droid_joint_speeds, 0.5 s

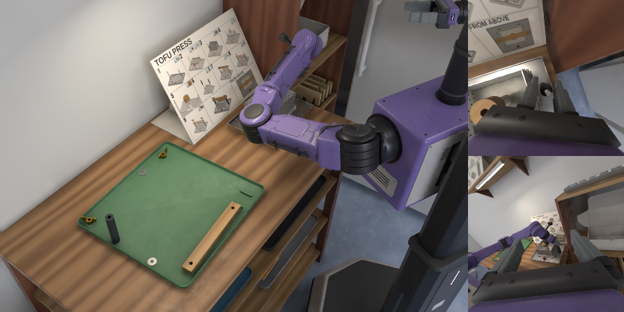R joints 146 112 63 142 115 44 -24, 404 -208 378, 60 80 -7, 78 -60 -18, 94. L joints 73 28 110 94 18 106 23, 608 76 107, 46 -3 -89, -5 -100 0, 32. Torso joints 700. Base. Camera -496 879 1055, 63 -34 -70, -47 -88 0

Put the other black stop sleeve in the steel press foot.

[0.00, 0.00, 0.00, 0.00, 0.00, 0.00, 0.00, 0.00, 0.31, -0.03, 0.01, -0.05, 0.09, 0.28, -0.07, 0.66, 0.000, 0.000, 0.000, 0.000]
